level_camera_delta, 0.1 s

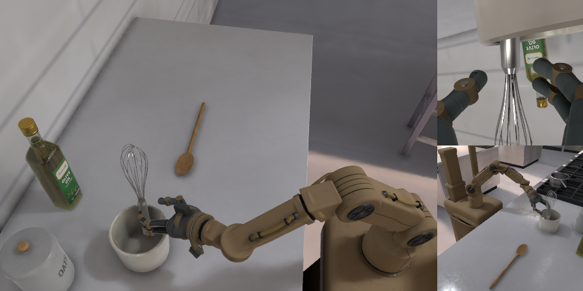R -139 703 425, -76 37 53, -60 -12 -79, 39, tips 0 -27 122, 10 26 123, -10 26 123. Camera 837, 0 76 65, 100 0 0

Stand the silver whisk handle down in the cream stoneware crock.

R527475481500500500508t500495500i500506500m500504500
